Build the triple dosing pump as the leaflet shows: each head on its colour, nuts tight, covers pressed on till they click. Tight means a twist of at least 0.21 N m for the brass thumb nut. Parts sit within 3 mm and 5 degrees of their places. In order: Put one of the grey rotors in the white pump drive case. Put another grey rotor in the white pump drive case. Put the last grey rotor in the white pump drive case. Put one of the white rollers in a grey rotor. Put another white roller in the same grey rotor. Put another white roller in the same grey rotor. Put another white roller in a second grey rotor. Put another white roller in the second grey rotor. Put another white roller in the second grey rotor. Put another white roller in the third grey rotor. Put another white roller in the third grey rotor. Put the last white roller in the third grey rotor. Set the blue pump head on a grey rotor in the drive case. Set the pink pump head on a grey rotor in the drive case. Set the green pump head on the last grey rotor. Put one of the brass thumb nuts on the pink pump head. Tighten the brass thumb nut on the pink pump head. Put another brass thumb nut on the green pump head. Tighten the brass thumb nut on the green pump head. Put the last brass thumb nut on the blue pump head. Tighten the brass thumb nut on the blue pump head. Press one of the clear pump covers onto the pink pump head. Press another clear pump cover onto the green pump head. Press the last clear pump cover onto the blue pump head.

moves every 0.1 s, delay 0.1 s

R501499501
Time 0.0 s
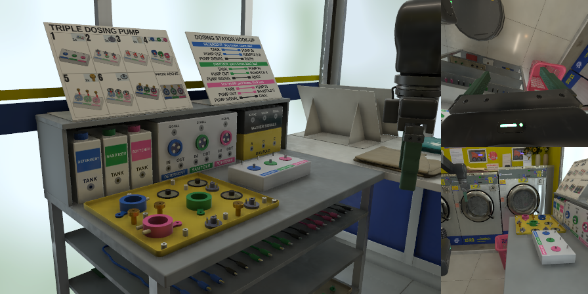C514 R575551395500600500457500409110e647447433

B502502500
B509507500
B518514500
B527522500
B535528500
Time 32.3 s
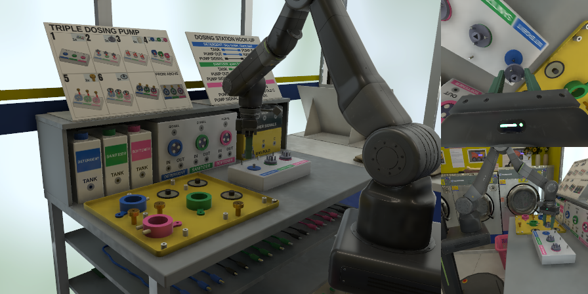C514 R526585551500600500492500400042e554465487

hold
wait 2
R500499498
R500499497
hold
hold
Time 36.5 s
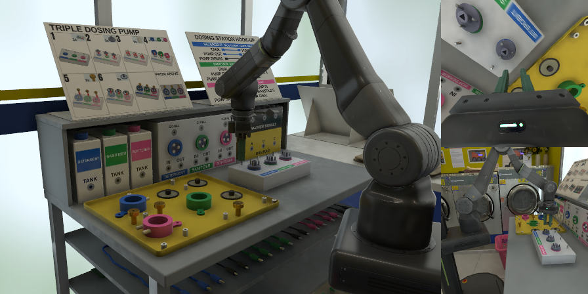C514 R515588544501600500502500400025e548466484

R453514481500494501500
R453514481500494501500
R453513481500494501500
R453513482500494500500
R458512483500494500500
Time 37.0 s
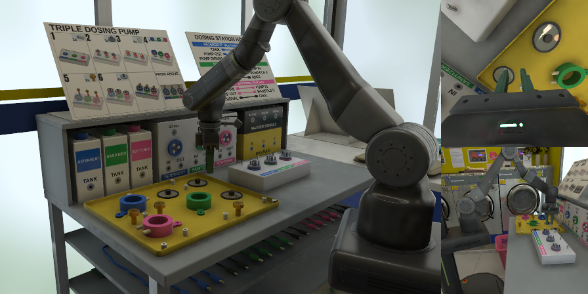C514 R489596535500600500513500401025e532475481

R465511486500494501500
R475507490500494501500
R484504493500494501500
R493501496
hold
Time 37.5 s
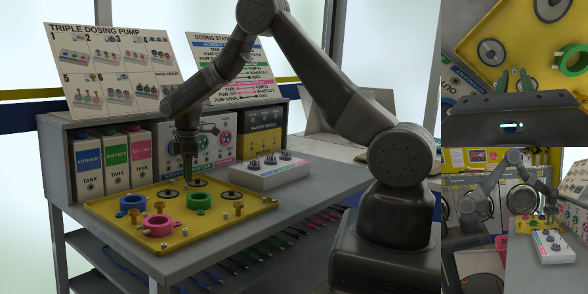C514 R477599530500600500523500403025e525480479

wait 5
R501500500
hold
R501499500
hold
hold
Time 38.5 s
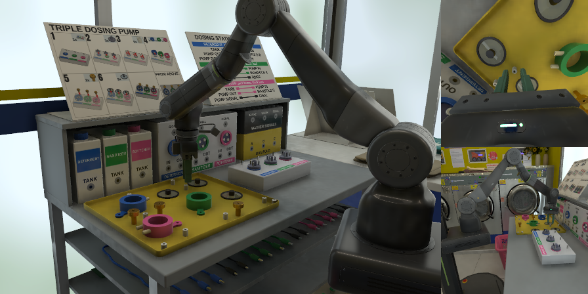C514 R477599530500600500523500403025e525480479

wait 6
R500507499
R500515499500499500500
R501517499
R501513500
R501507500
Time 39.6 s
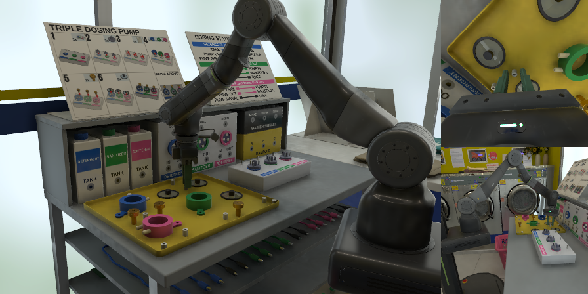C514 R477604530500600500524500403025e523483481

hold
hold
R501499499500500500475
hold
hold
R500499499
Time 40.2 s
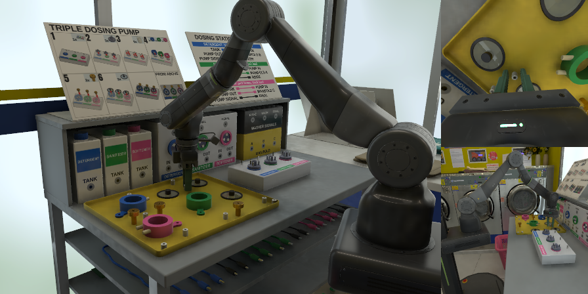C514 R477606530500600500524500403012e523484481

hold
hold
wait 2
R501491499
R502481500
R506469503
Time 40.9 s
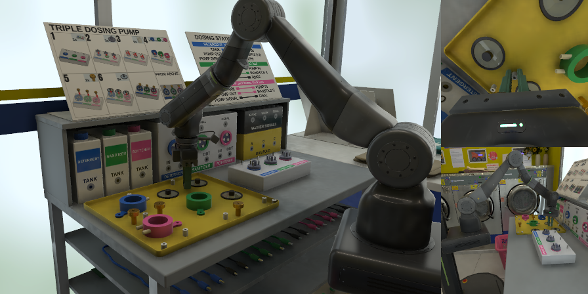C514 R477603530500600500524500403012e524482480

R513464507
R526469513
R537479520
R543487524
R545492526500500499500
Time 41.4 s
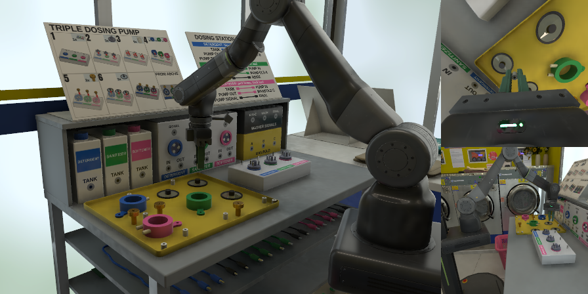C514 R491589539499600500524500403012e536472482

R546493526
R547494526
R547493526
R546493525
R546493525
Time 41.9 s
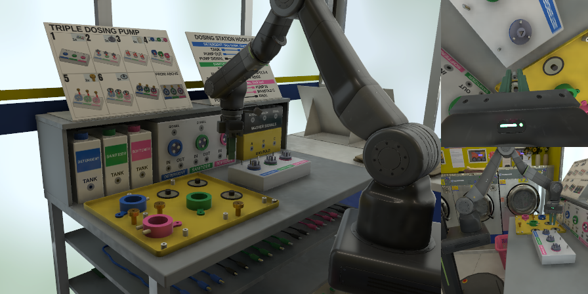C514 R514587552500600500524500403012e546469488

R546493525
R546493526
R546493526
R547493525500499500500
R547493525
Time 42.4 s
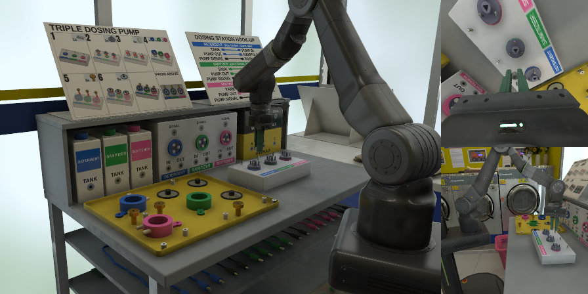C514 R538583566500600499524499403012e558468495

R546493525
R545494524
R541496522
R535499519
R524503513
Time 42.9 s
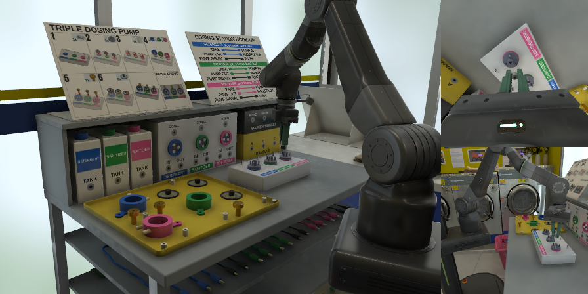C514 R561581579500600499524499403012e570470502

R514505507
R506504502
hold
hold
hold
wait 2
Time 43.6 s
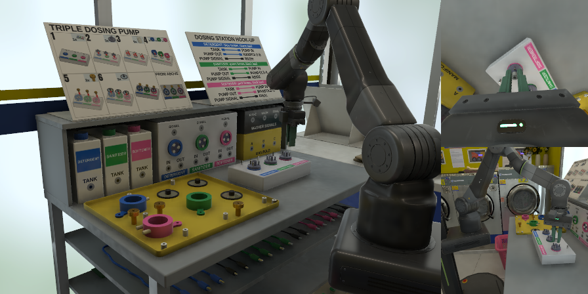C514 R567583582500600499524499403012e572472506

R500499498
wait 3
R500499499
hold
hold
R502505499501500500500
R503511499
R502512499
R501508500
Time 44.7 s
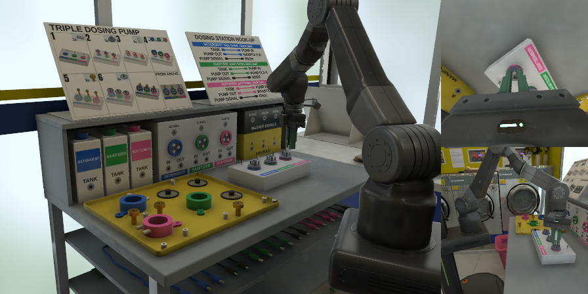C514 R567586582500600500524500403012e572473506

R501506499
R501505498
R500503499
hold
R500499499
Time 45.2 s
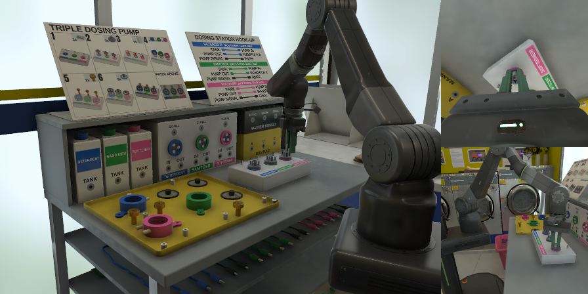C514 R567589582500600500524500403012e572474508

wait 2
R500503499
R500507499
R500507498
R501503498500500500515
R501500499500500500509
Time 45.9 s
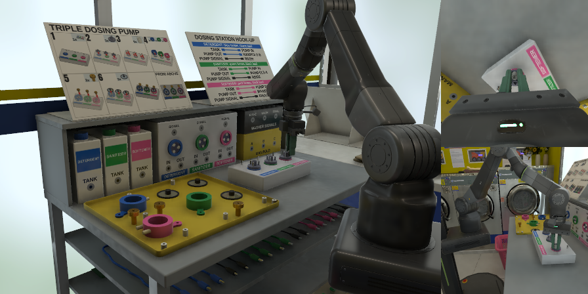C514 R567592582500600500524500403012e572475509

hold
hold
hold
hold
hold
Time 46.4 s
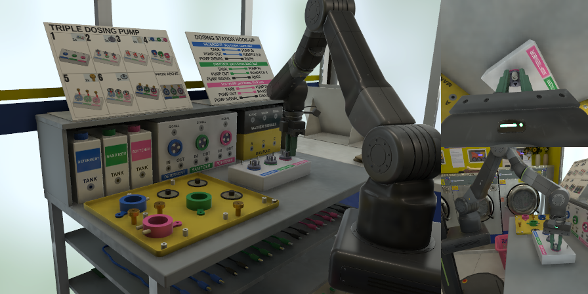C514 R567592582500600500524500403021e572475509

hold
R500490498
R499482497
R495481490500501500500
R490486482500502500504
R483492469500503500500
R476498459500504500500
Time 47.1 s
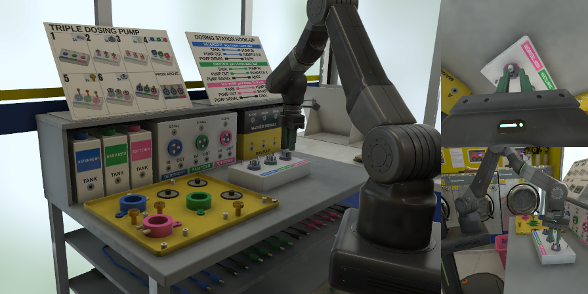C514 R565585578500600500523500403021e571471504

R473501453500504500500
R472502451500504500500
R472502451500504500500
R472502451500505500500
R472502451500505500500
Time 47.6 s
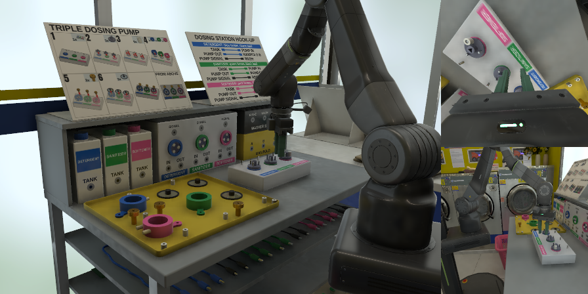C514 R551586555500600500516500401025e565462490

R472501451500504500500
R472501451499504501500
R472502451499504501500
R472502451500504500500
R472502451500504500500
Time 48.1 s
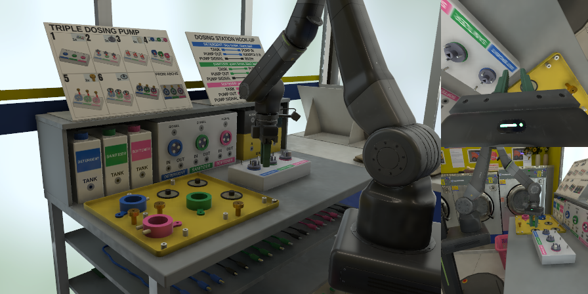C514 R534587526501600500507500400025e558456472

R472502451499504501500
R472502452499504501500
R472501452500504500500
R472502451500504500500
R472504451499504501500
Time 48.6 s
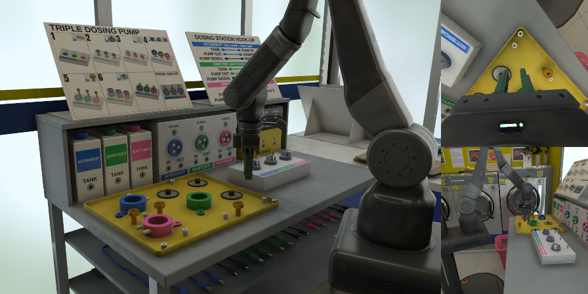C514 R519588501501600501499501400025e552454458

R473505453499504501500
R476509458499504500500
R480513465499504500500
R486514476499504501500
R492511487500504501500
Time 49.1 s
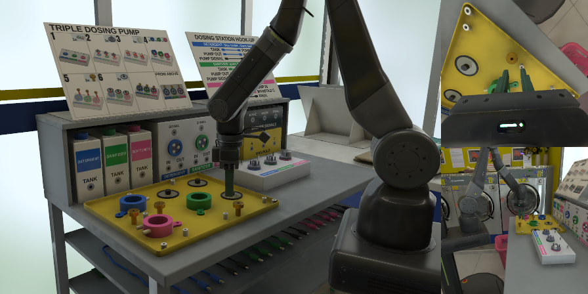C514 R507593480501600501492501400025e545455450

R497506494
hold
hold
hold
hold
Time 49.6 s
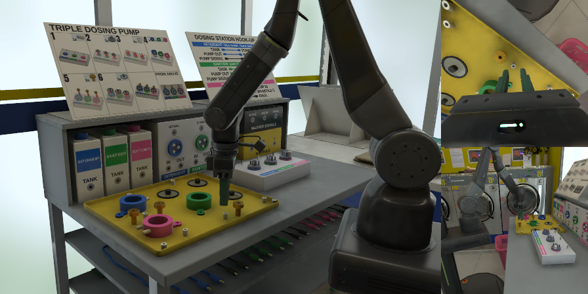C514 R505596477500600501489501401025e542457449

hold
R501500502
hold
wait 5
R501505500
R501512500
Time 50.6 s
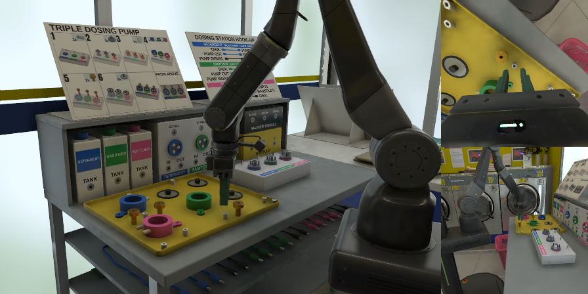C514 R505596477500600501489501401025e541457450

R501519500499501500500
R501521500
R501518499
R501512499
hold
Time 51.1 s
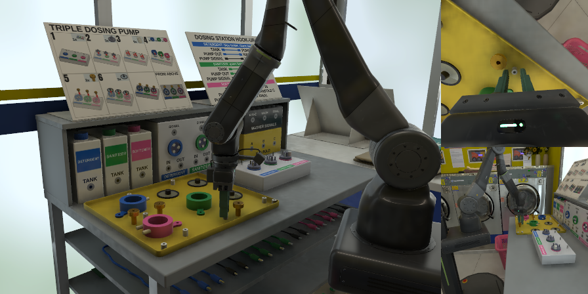C514 R505605477500600500488500401025e533463452

R502501500
hold
R501500500500500500475
hold
hold
hold
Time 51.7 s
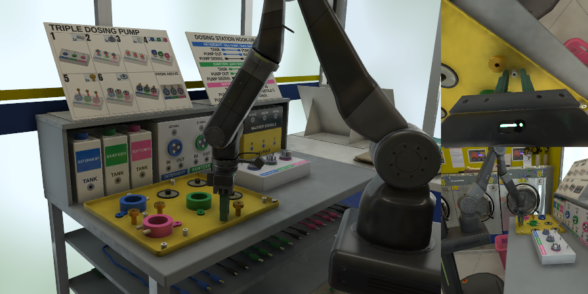C514 R505606477500600500488500401025e533463452

hold
hold
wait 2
R501491500
R501480500
R501467500500502500500
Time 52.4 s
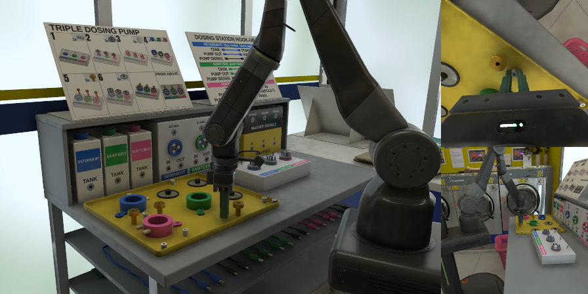C514 R505604477500600500488500401012e534462452

R502459502500504500500
R507462511500506500500
R512471522500507500500
R517484534500507500500
R522493543500507500500
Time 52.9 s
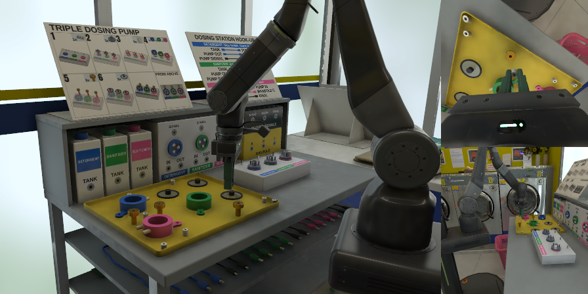C514 R508587484500600499479499402012e550453450

R524498547501508499500
R525498548501508499500
R525498547501507500500
R524498547501507500500
R524499547501507500500
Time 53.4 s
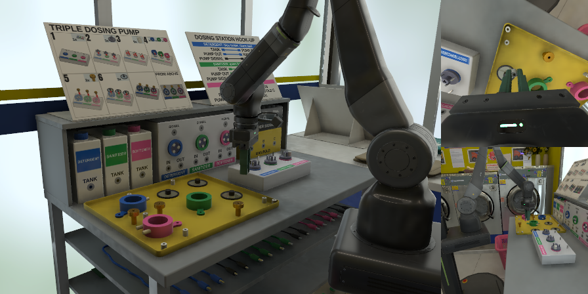C514 R521585509500600499466499406012e555454462

R524499548500507500500
R525498548500507499500
R525498547501507499500
R524498547501507500500
R524498547501507500500
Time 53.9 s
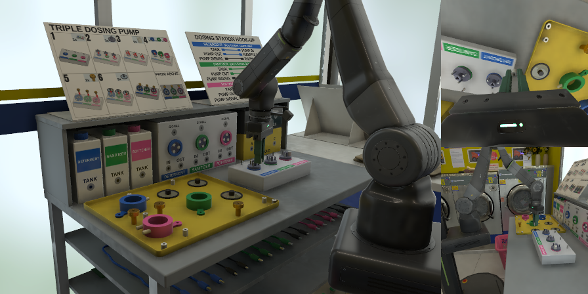C514 R534585534500600499454499411012e559457476

R524498547501507500500
R524498547501507500500
R524498546500507500500
R524498546500507499500
R524498546501507499500
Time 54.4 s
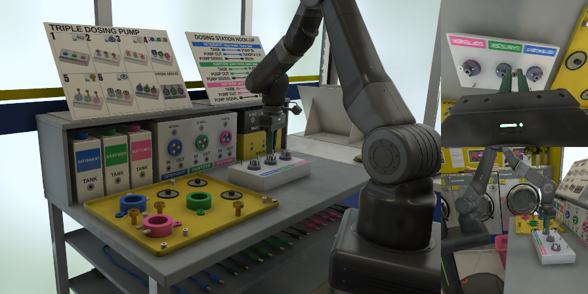C514 R546584560500600499442499418012e563463491

R524497545501507500500
R521497541501507500500
R518498535501507500500
R513499524500507500500
R509498515500507500500
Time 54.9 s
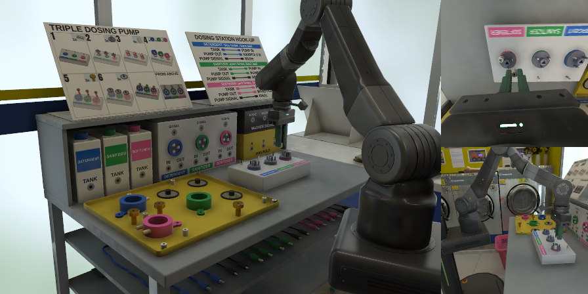C514 R557583582500600500432500426012e568472504

R504498506
R501499501501502500500
hold
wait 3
R500499498
R500499497
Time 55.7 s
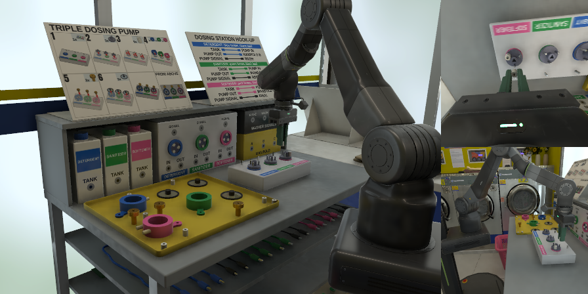C514 R559583585500600500428500430012e569474507

hold
hold
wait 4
R501505499
R502510498
R501511498
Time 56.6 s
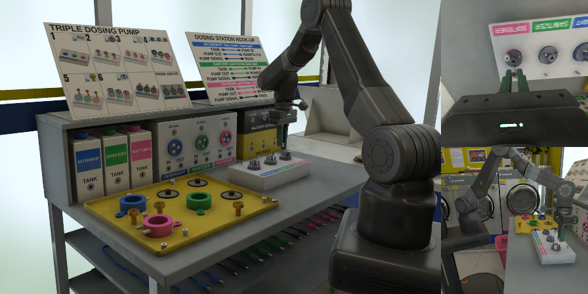C514 R559585584500600500428500430012e568475508

R500508499
R500506499
R501505499
hold
hold
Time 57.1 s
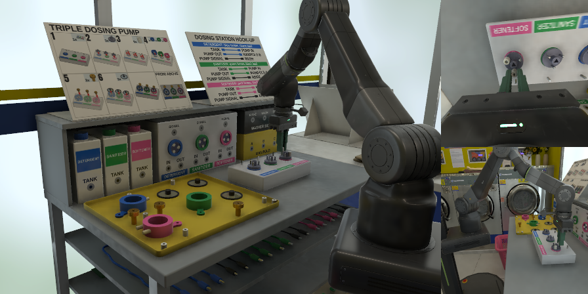C514 R559589584500600500428500430012e568476509

hold
R500504499
R500507499
R500507498
R501503498500500500514
R501500499500500500509
